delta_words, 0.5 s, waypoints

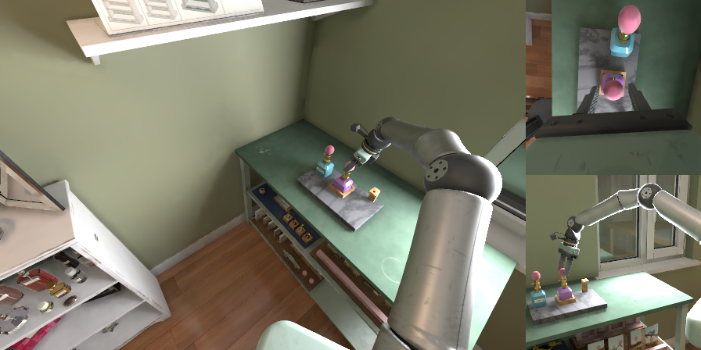R 359 613 648, -20 94 26, 68 -6 73, 54. Base. Camera 795, 0 72 69, 100 0 0

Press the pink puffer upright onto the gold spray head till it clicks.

R right 7 up 60 near 41 tipaway 0 B500500500
